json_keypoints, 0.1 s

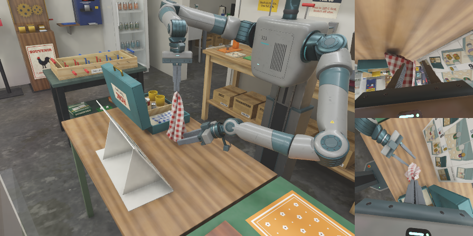R 582 -132 1104, 6 11 -99, 87 -48 0, 2. L 601 -36 889, 46 -74 -50, 85 53 0, 55. Base. Camera 1138 751 1526, -47 -74 -48, -85 53 2
{"right": {"points": [574.2, -144.7, 1223.4, 572.2, -126.8, 1104.2, 591.1, -137.3, 1104.3]}, "left": {"points": [546.3, 52.2, 949.2, 633.1, -16.2, 889.3, 569.3, -55.9, 889.2]}, "base": [0.0, 0.0, 0.000]}

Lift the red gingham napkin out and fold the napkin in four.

{"right": {"points": [573.9, -144.7, 1223.5, 572.5, -127.1, 1104.4, 590.3, -137.0, 1104.5]}, "left": {"points": [555.7, 36.0, 939.0, 643.0, -32.0, 879.3, 579.4, -71.9, 879.1]}, "base": [0.1, -0.1, 0.000]}
